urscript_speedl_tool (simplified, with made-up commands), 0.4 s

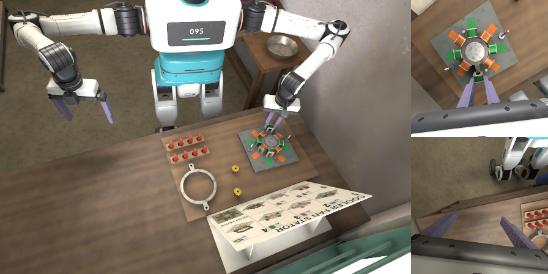R -340 706 488, 0 100 0, 100 0 -1, 128. L 335 838 579, 0 100 2, -100 0 9, 25. Base. Camera 900, 6 85 52, 100 -8 0

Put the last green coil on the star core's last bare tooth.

right: speedl(in_tool([0.000, 0.000, 0.000, 0.00, 0.00, 0.00]), a=5)
right: rq_move(0)
left: speedl(in_tool([0.051, 0.001, 0.018, 0.00, 0.02, 0.00]), a=5)
left: rq_move(255)
set_base([0.000, 0.000, 0.000])
